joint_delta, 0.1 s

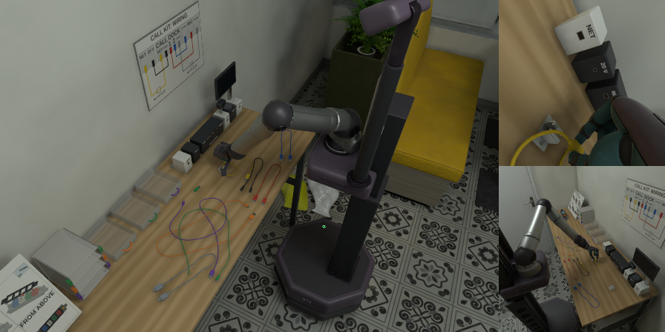R joints -56 64 -33 103 -74 16 104, 541 113 859, 1 -50 -87, 100 0 2, 2, tips 15 34 124, 16 58 126, 6 45 62, -10 43 56, -22 42 51. Torso joints 764. Base. Camera -140 1181 2112, 32 -62 -72, -88 -47 0

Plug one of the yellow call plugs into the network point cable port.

R487504482508480479519498t502510497i502489496r500500500l500500500 B500500500
